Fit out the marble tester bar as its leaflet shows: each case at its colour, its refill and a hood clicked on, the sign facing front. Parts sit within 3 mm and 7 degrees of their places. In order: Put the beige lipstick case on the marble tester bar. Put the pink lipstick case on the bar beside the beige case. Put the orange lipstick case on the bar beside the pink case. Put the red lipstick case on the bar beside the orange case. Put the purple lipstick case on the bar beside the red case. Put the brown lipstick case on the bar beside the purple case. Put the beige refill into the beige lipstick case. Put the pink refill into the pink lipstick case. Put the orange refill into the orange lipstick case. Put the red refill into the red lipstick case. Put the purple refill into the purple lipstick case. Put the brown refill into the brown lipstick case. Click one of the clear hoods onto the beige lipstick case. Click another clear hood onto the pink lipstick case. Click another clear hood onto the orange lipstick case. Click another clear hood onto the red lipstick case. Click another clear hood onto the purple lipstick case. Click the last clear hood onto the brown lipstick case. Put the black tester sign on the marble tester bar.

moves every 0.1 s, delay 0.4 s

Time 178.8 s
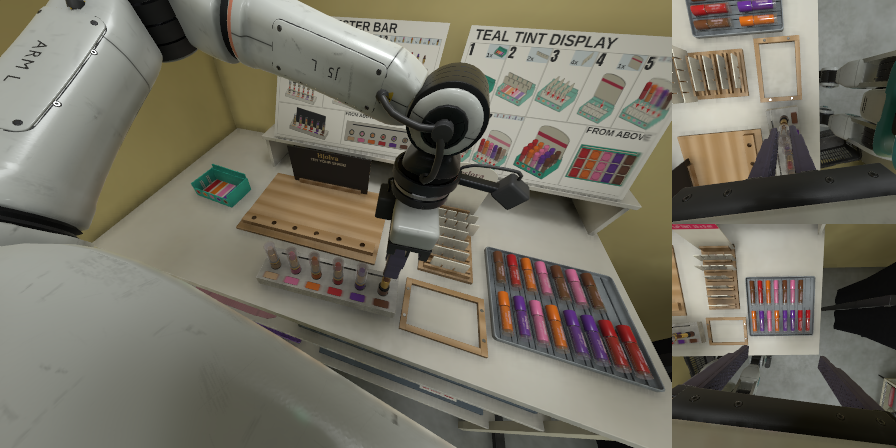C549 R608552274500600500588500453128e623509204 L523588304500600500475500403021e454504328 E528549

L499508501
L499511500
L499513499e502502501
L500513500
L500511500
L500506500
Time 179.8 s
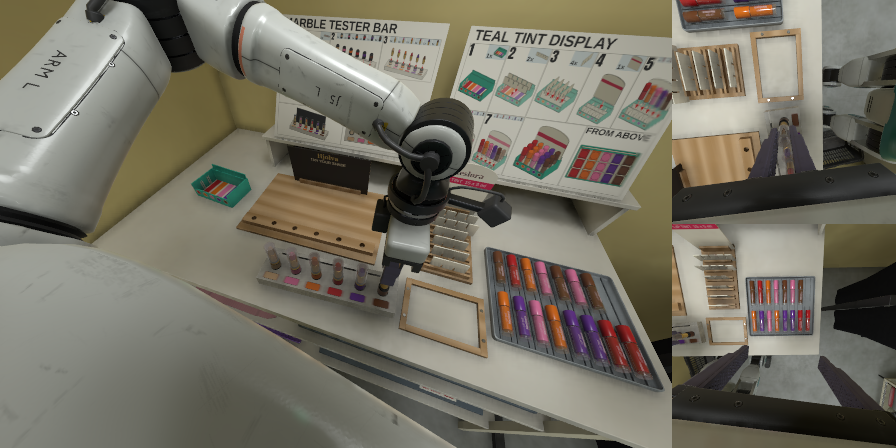C549 R608553274500600500588500453128e623509204 L523596304500600500474500403021e455507329 E528549

L500511500
L500507501
L501504502
L501502502
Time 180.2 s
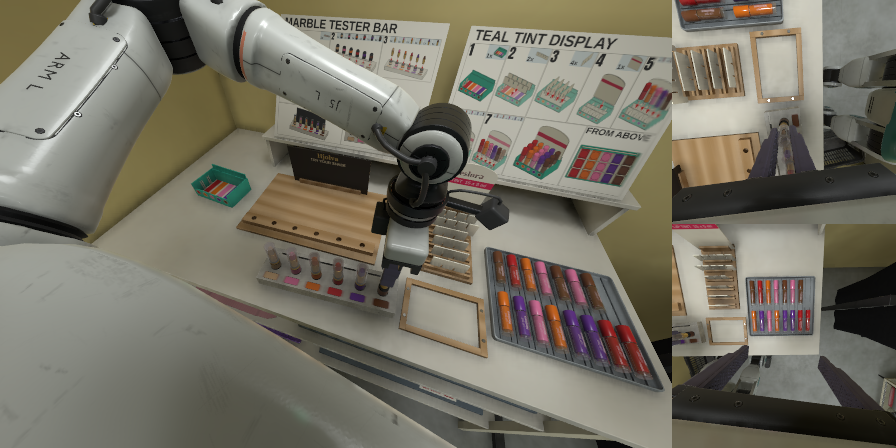C549 R608553274500600500588500453128e623509204 L523597304500600500475500403021e456508329 E528549

L499501501
L497501500
L497501499
L498501498
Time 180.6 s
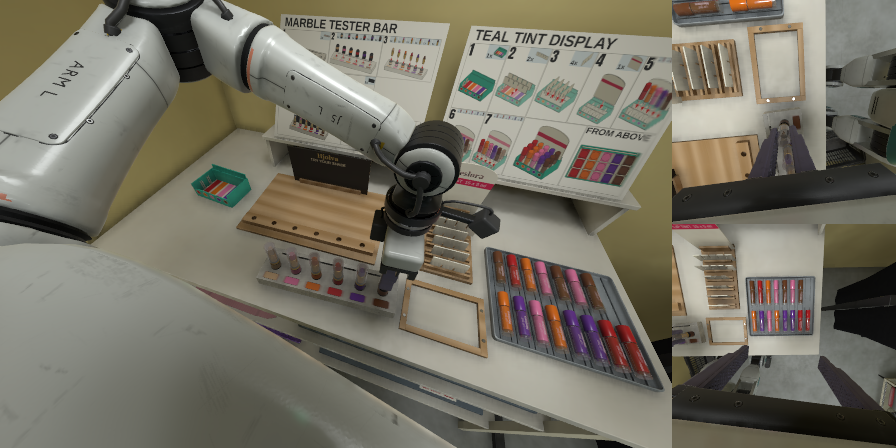C549 R608553274500600500588500453128e623509204 L523601304500600500474500403021e456510329 E528549

L499501497
L501502496
L502502498
L503502500
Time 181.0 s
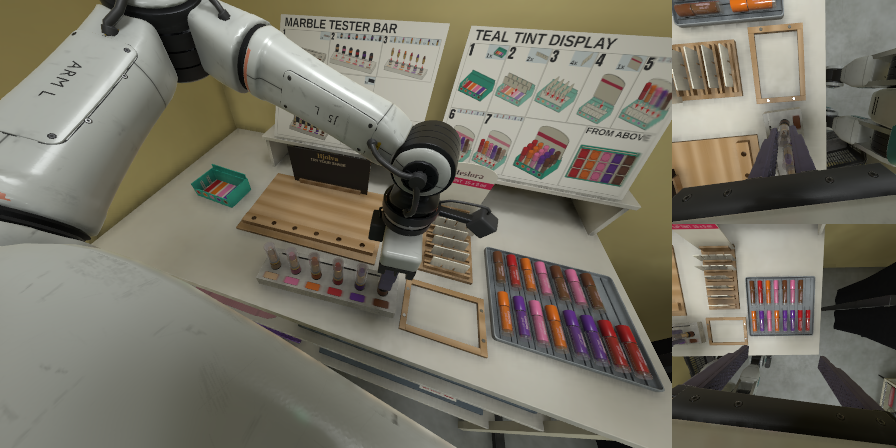C549 R608553274500600500588500453128e623509204 L523601304501600500474500403021e455510329 E528549

L502500502
L501500503
L499500502
L498501500
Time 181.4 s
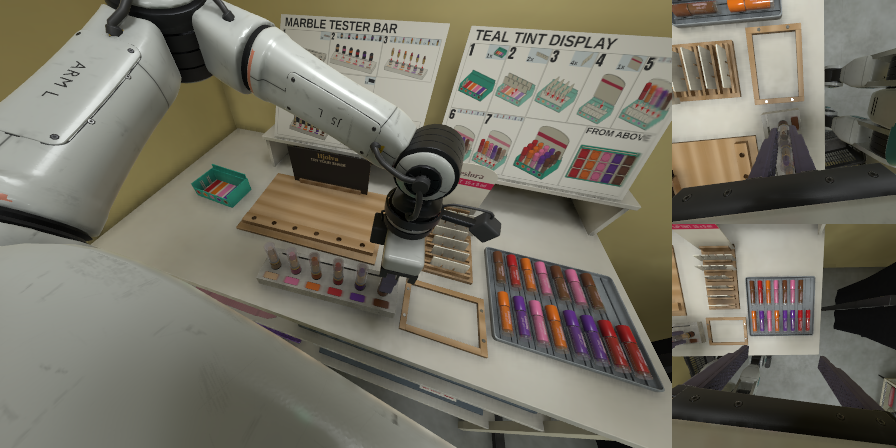C549 R608553274500600500588500453128e623509204 L523601303500600500474500403021e457510329 E528549

L498501499
hold
hold
hold
